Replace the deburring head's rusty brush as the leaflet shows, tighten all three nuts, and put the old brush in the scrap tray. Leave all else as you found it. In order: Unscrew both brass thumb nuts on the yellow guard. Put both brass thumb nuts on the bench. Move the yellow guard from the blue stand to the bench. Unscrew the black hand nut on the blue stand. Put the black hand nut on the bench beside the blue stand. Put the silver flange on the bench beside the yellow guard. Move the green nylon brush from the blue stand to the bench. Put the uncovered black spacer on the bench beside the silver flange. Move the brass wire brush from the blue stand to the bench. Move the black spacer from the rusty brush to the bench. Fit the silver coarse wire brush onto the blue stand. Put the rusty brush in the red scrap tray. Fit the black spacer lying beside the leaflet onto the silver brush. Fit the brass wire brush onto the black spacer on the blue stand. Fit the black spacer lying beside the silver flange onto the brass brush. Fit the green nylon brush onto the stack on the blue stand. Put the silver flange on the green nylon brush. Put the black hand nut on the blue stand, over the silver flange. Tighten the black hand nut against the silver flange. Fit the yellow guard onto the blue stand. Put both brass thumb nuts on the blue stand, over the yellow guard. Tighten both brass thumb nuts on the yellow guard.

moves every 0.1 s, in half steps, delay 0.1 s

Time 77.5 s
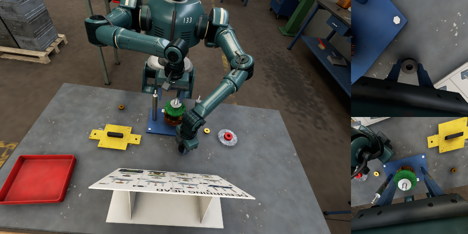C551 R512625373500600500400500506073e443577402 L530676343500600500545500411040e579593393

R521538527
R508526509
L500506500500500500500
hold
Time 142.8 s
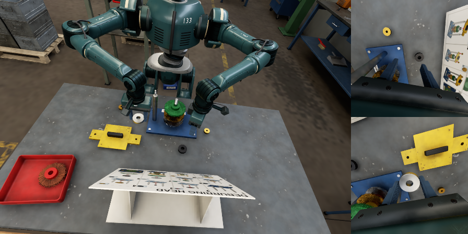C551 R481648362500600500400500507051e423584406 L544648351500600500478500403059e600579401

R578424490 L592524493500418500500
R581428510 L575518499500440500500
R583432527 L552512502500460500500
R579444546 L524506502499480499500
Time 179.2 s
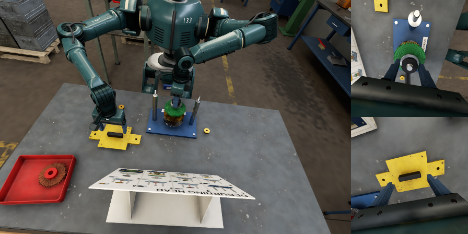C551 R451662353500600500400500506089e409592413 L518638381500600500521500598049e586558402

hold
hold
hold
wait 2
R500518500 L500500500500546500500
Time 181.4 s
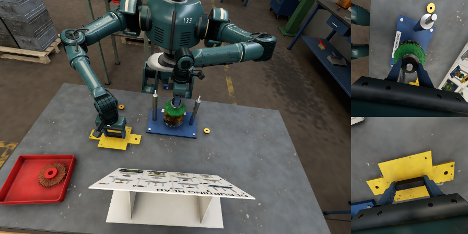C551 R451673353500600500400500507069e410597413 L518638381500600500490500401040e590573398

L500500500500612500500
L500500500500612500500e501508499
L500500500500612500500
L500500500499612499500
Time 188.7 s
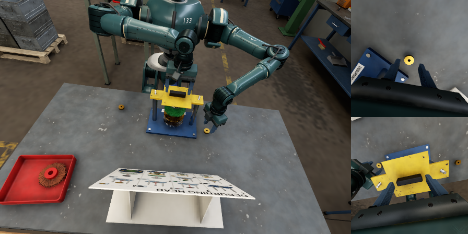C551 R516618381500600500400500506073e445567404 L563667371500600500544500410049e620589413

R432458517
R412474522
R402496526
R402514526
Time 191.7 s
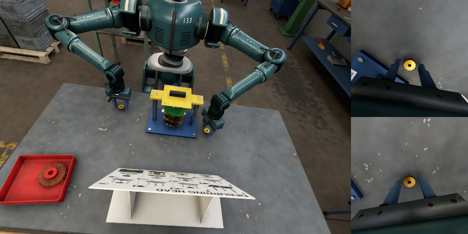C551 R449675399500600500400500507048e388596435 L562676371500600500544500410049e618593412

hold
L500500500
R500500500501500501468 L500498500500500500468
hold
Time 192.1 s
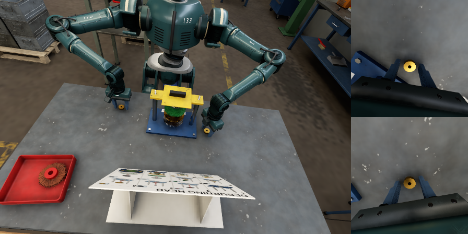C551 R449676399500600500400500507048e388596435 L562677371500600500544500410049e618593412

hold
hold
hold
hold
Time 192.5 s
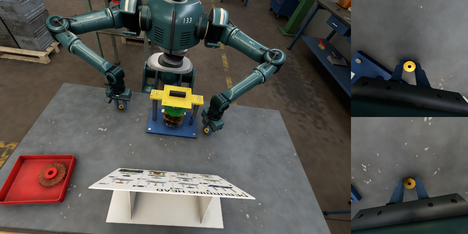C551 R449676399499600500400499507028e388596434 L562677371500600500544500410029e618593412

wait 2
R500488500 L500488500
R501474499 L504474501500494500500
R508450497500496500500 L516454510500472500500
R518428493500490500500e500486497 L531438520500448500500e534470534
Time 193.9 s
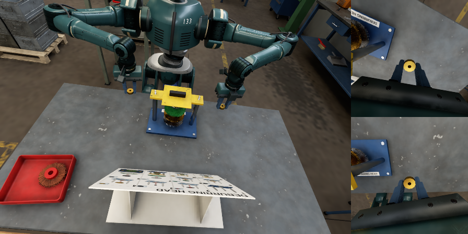C551 R468635392500600500402500481028e401577421 L570637383500600500595500530029e630577427

R568428475500480500500 L428428495500394500500
R572430473500482500500 L421430491501394501500
R574436472500484500500 L418434488501400501500e437444456
R572442473499484499500 L419436487499408501500e434442464
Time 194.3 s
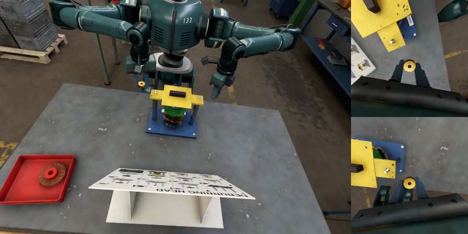C551 R481621387499600501405500470028e412571415 L557623382500600500555500584029e622570419

R558454479499488499500 L435450488499430501500e446456474
R538468485500492500500 L455466491500454503500
R520484492 L477482494501476501500
R507496499 L493494499500492500500
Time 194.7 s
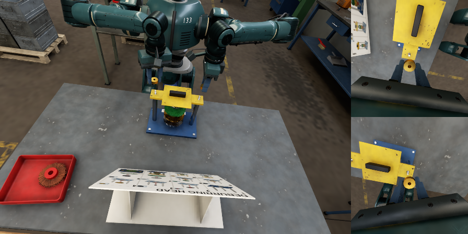C551 R494611382499600501408500461028e425566409 L542612380500600500503500600029e609560413

hold
hold
hold
hold
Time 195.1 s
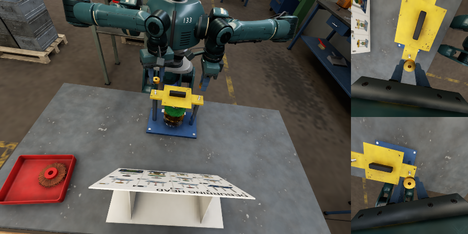C551 R494611382500600500408500461028e425566409 L542611380500600500501500600029e609560413

hold
R499520499 L500522500
R497540500 L500542500
R500550500499500499500 L500550497
R501546501 L500548497
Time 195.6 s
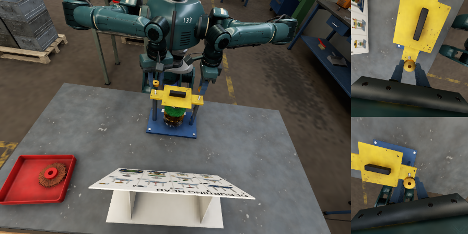C551 R494616382500600500408500461028e425568409 L542617380500600500501500600029e609562412

R501538501 L500538500
R500528500 L500528500
R500522500 L500522500
R500520500 L500522500
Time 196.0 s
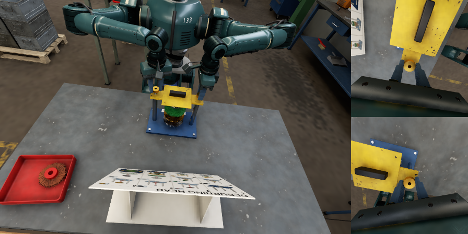C551 R494624382500600500408500461028e424573408 L542626380500600500501500600029e610566411

R500512500e499498501 L500512500
hold
R500504500
hold
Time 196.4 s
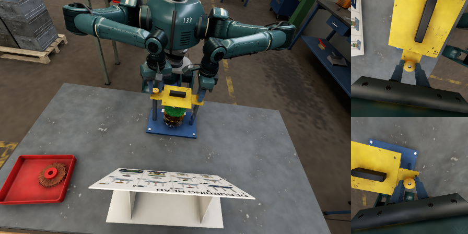C551 R494626382500600500408500461028e424572408 L542626380500600500501500600029e610566410

R500504500501508501500 L499504499500506500500
R500504500501544501500 L499504499500544500500
R500504500500584500500 L499506499500586500500e500508497
R500504500500606500500 L499506499500606500500
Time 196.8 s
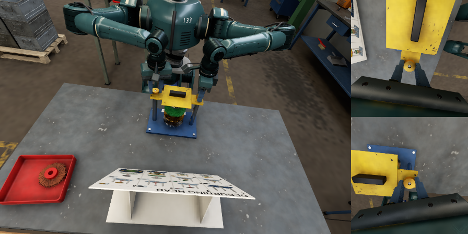C551 R494626382500600500402500481028e424572408 L542627380500600500522500597029e610567410

R500504500500610500500 L499506499500610500500
R501504499501610501500e504482504 L499506499500610500500
R501504499501610501500 L500506500500610500500
R501504499500610500500 L500506500500610500500
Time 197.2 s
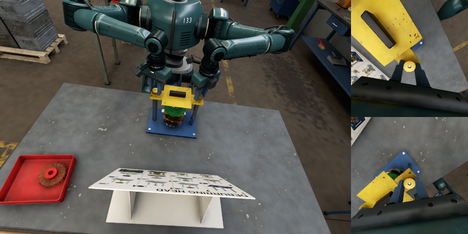C551 R494626382500600500418500557028e424569409 L542627380500600500585500552029e610570410

R501504499500612500500 L500506500500612500500e500510497
R501504499501612501500e506478506 L500506500500612500500
R501504499501610501500 L500506500499610499500
R501504499501610501500 L500506500499610499500
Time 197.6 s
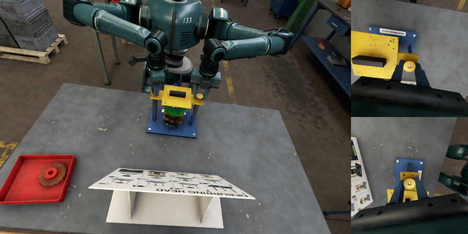C551 R494626382500600500495500600028e425564410 L542627380500600500594500465029e611573409

R501504499501610501500 L500506500501610499500
R501504499501610501500e510474507 L500506500501610499500
R501504499500610500500 L501504501499610499500
R501504499500610500500 L503504500499610499500
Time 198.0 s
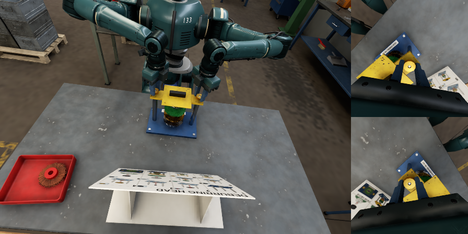C551 R494626382500600500561500579028e426560412 L542627380499600500548500413029e611575408

R501502499501608501500 L503504500500610497500e499506499
R501502499501610501500 L503504500500610497500
R501502499500610500500e514470511 L503504500499612499500
R501502499499608501500 L503502500499610499500
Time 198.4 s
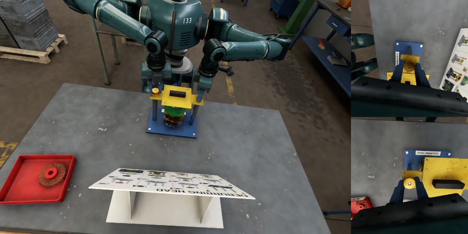C551 R494626382500600500600500500028e428554414 L542627380499600500461500408029e611577408

R501502499501610501500 L503502500499610499500
R501502499501610501500 L501502499499610499500
R501502499500608503500 L501502499500610500500e499506499
R501502499500608503500 L501502499500608500500
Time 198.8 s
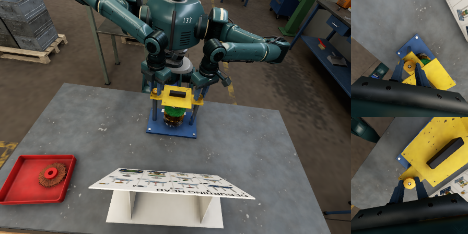C551 R494626382500600500576500435028e431549416 L542627380500600500410500456029e611579407

R501500499501610501500e527466519 L501502499499608499500
R501500499501608501500 L501500499499608499500
R501500499500600503510 L500500500499602499510
R501500499501564501508 L500500500499566499508
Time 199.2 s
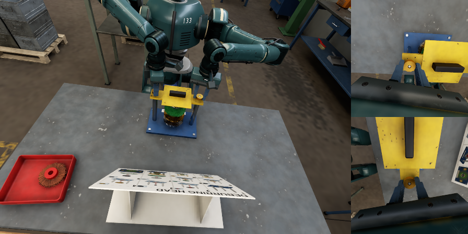C551 R494626382500600500498500400029e437541421 L542627380499600500409500542031e611581407

R501500499500524500500
L500500500
R499500501500492500500 L500500500501492499500
R500500500500454500500 L500500500500456500500
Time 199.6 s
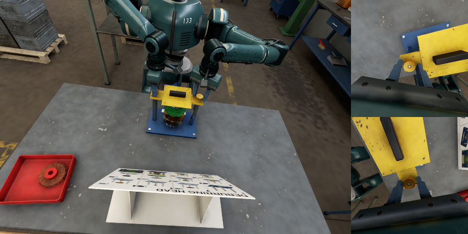C551 R494626382500600500488500401036e438540421 L542627380500600500414500550037e611582407

R500500500500414500500 L500500500500416500500e499486501
R500500500500394500500 L500500500500396500500
R500500500500392500500 L500500500501392501500
R500500500500392500500 L500502500501390501500
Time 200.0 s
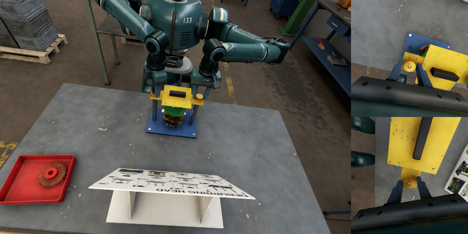C551 R494626382500600500556500417036e433546417 L542627380500600500402500482037e611580407

R500500500500392500500 L501500499500390500500
R500502500500392500500 L500500500500392500500e501484504
R500502500500392500500 L499500501499392501500
R500500500500392497500e486524491 L500500500499392501500
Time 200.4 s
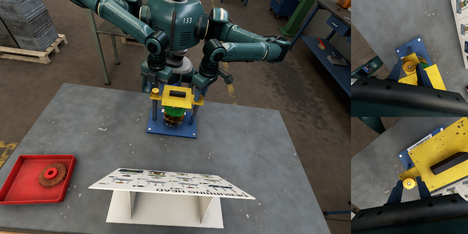C551 R494626382500600500596500474036e430551415 L542627380500600500437500422037e611578408

R500500500500390497500 L501500499500390500500
R500500500500390500500 L500500500501390501500
R500500500500392500500 L500500500501392501500
R500500500500394500500 L500500500500392500500e500486503
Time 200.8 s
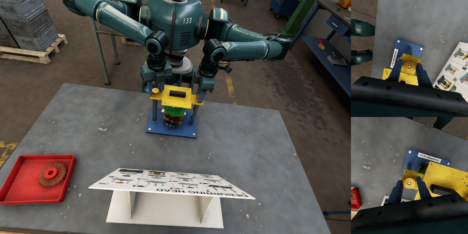C551 R494626382500600500580500560036e427558412 L542627380500600500523500403037e611576408

R499500501500392500500 L500500500500392500500
R500502500501392499500e494516494 L499500501500392500500
R500502500501392499500 L500500500500392500500
R500500500499392499500 L500500500500392500500
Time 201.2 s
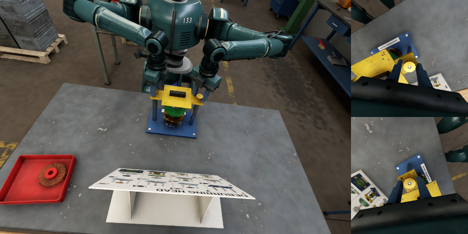C551 R494626382500600500513500599036e426563411 L542627380500600500586500449037e611573409

R500500500499392499500 L500500500499392501500e499486504
R500500500500392500500 L500500500500392500500
R500500500500392500500 L500500500500392500500
R500500500501392499500 L500500500500392500500
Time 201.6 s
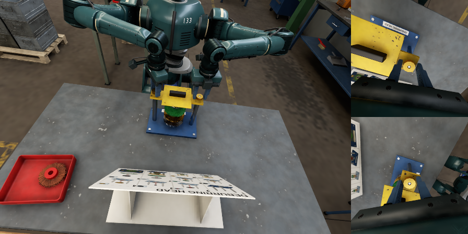C551 R494626382500600500445500584036e425566410 L542627380500600500599500517037e611571409

R500500500501392499500e499514496 L500500500500392500500e499484504
R500500500500392500500 L500500500500392503500
R500500500500392500500 L500500500500392503500
R500502500500390500500 L500500500500390500500
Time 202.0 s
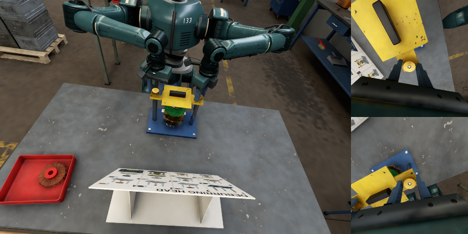C551 R494626382500600500400500508036e424571408 L542627380499600500547501588037e611568410

R500500500499398499500e497512497 L500500500501400499500e494482503
R500500500500436500500 L500500500500436500500
R500500500500478500500 L500500500500476500500
hold
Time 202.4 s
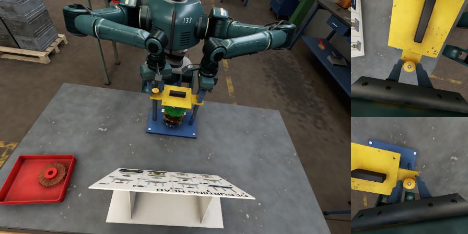C551 R494626382500600500408500461036e424573408 L542627380500600500501500600037e610566411

R500500500500500500480 L500500500500500500480
hold
hold
hold
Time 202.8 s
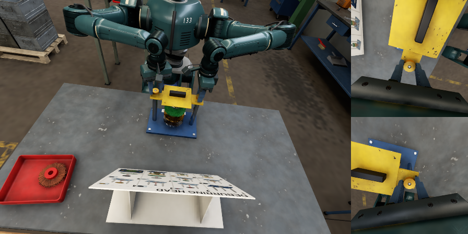C551 R494626382500600500408500461029e424573408 L542627380500600500500500600030e610566411

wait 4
L501500501
hold
hold
R500500500500544500500 L501500501500546500500
R500500500500590500500 L501500501500590500500
R500500500500608500500e501482504 L501500501500608500500
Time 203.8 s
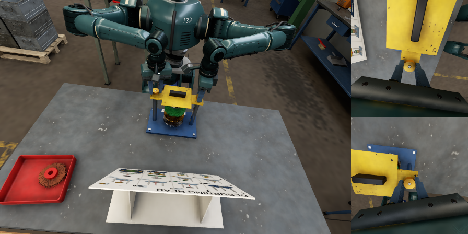C551 R494626382500600500402500482028e424573408 L542627380500600500523500597029e610566411

R500500500500608500500 L501500501501608499500
R500500500501608501500 L501500501501610499500
R500500500501610501500 L501500501500612500500e501510499
R500500500500608503500e506478506 L501500501499610499500
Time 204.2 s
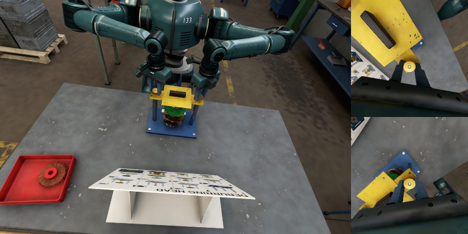C551 R494626382500600500425500566028e424569409 L542627380499600500590500543029e611570410

R501500499500608503500 L501500501499610499500
R501500499500610503500 L501500501500610500500
R501500499500608500500 L501500501501610499500
R501500499500608500500e507476507 L501500501500610497500
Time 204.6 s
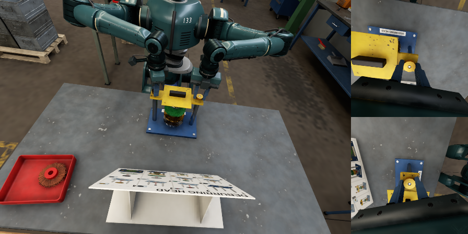C551 R494626382500600500486500599028e425565410 L542627380499600500597501475029e611572409

R501500499500610500500 L501500501499612499500
R501500499500610500500 L503500503499610499500e503506500
R501500499500608500500 L503500503500608497500
R501500499500608500500 L501500501500610497500
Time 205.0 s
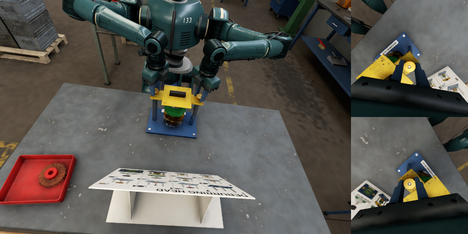C551 R494626382500600500561500579028e426560412 L542627380499600500549500413029e611575409

R501500499500610503500 L501500501500612497500
R501500499501608501500e516472510 L501500501499610499500
R501500499499608501500 L501500501499610499500e500502500
R501500499499608501500 L501500501499610499500
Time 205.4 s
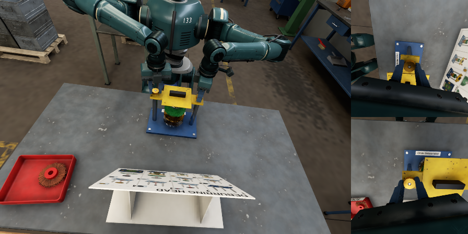C551 R494626382500600500600500501028e428554414 L542627380500600500461500408029e611577408

R501500499499610501500 L501500501499610499500
R501500499500610503500 L501500501500610500500
R501500499501608501500 L501500501500610500500
R501500499501608501500 L501500501500610500500
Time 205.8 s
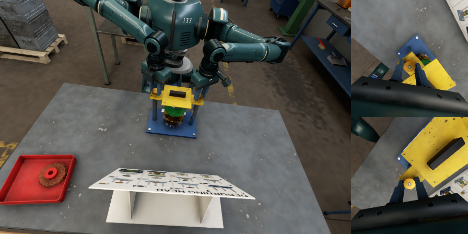C551 R494626382501600500570500428028e431549416 L542627380500600500407500464029e611580407

R501500499501610501500e527466516 L501500501500610500500e500504500
R501500499500608503500 L501500501499610499500
R501500499500600503510 L501500501499604499510
R501500499501564501508 L501500501500566500508
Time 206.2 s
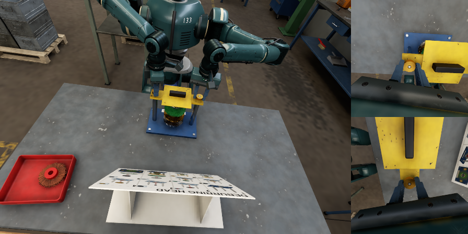C551 R494626382500600500498500400031e437542420 L542627380500600500409500541031e611581407

R500500500500524500500 L501500501
R499500501500504500500 L500500500500504500500
R499500501500492500500 L500500500499494499500
R500500500500454500500 L500500500500456500500
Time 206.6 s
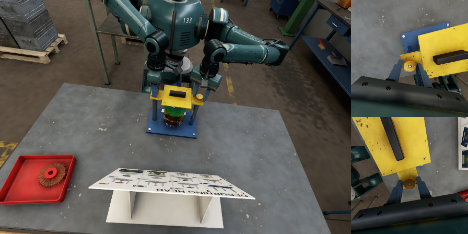C551 R494626382500600500489500401036e437541420 L542627380500600500413500549037e611582407

R500500500500414500500 L500500500500414500500e499488501
R499500499500396500500 L500500500500394500500
R500500500500392500500 L500500500500392500500
R500500500500392500500 L500500500501392501500
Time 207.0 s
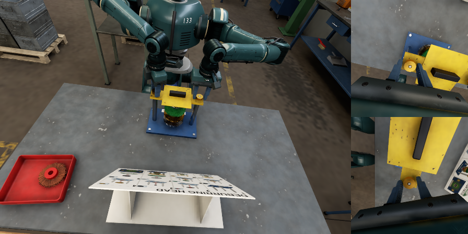C551 R494626382500600500547500412036e434545418 L542627380500600500400500491037e611580407

R500502500501392499500 L500500500501392501500e500486503
R500502500501392499500 L500500500500392500500
R500500500499390499500 L500500500500390500500
R500500500499392499500e489520491 L500500500500392500500
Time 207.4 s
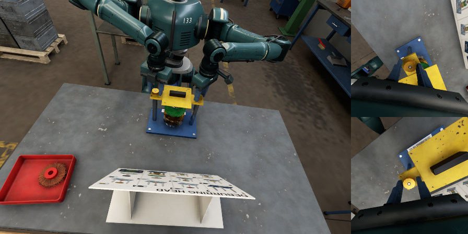C551 R494626382500600500599500483036e429554414 L542627380500600500445500416037e611578408

R500500500500392500500 L500500500499390501500
R500500500500392500500 L500500500499390501500
R500500500501390499500 L500500500501392501500
R500500500501390499500 L499498499501392501500e501486504
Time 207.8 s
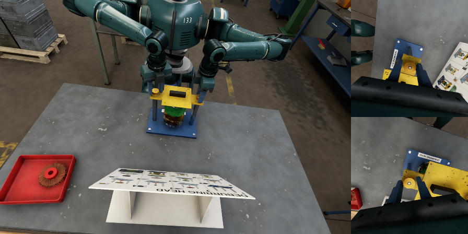C551 R494626382500600500580500560036e427559412 L542627380500600500523500403037e611576408

R500500500499392499500 L499500499500392500500
R500500500499394499500e493516496 L500500500500392500500
R500502500500392500500 L500500500500392500500
R500500500500390500500 L501500501500390500500
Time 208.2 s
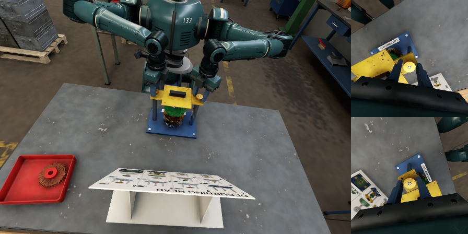C551 R494626382500600500523500597036e425562411 L542627380500600500580500440037e611574409

R500500500500392500500 L500500500500390500500
R500500500501392499500 L500500500500392500500e499484504
R500500500501392499500e494514497 L500500500500392500500
R500500500500392500500 L500500500499392501500
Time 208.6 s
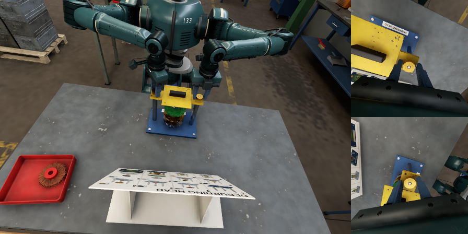C551 R494626382500600500438500578036e424568409 L542627380500600500596500526037e611571409

R500500500499390499500 L500500500499390501500
R500502500500392500500 L500500500500392500500
R500500500500392500500 L500500500501392501500
R500500500501392499500e500512497 L500500500501392501500e497482506
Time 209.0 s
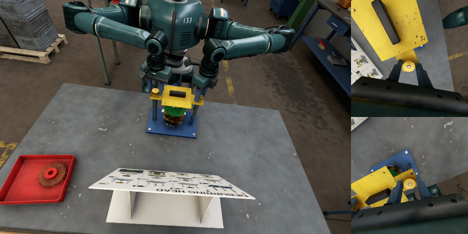C551 R494626382500600500400500508036e424572408 L542627380500600500547500588037e611569410

R500500500501400499500 L500500500500400500500
R500500500500436500500 L499498499500436500500
R500500500500476500500 L500500500
hold
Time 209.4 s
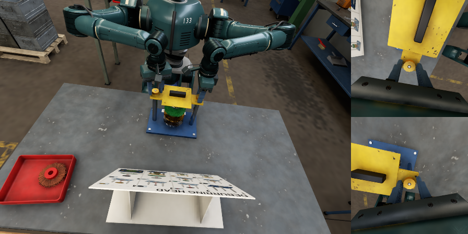C551 R494626382500600500408500461036e424573408 L542627380500600500501500600037e610566411

R500500500500500500480 L501500501500500500480
hold
hold
hold
